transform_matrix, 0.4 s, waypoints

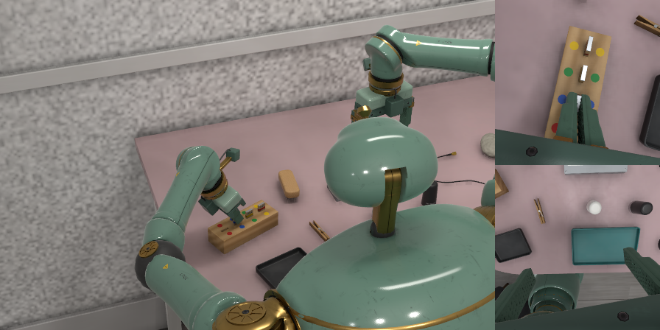R 508 -286 268, 0 0 -100, 0 -100 0, 110. L 657 -15 60, 7 -44 -89, -98 -18 1, 4. Camera -591 619 1206, 72 -38 -58, -48 -88 -2
right matrix: 1.000 -0.003 -0.001 0.508 -0.003 -1.000 0.000 -0.286 -0.001 0.000 -1.000 0.268; gripper: 0.110
left matrix: 0.164 -0.984 0.073 0.657 -0.879 -0.179 -0.441 -0.015 0.447 0.008 -0.894 0.060; gripper: 0.004

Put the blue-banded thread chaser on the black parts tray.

right matrix: 1.000 -0.003 0.000 0.508 -0.003 -1.000 0.000 -0.286 0.000 0.000 -1.000 0.268
left matrix: 0.161 -0.984 0.077 0.649 -0.879 -0.178 -0.442 -0.016 0.448 0.003 -0.894 0.095; gripper: 0.000
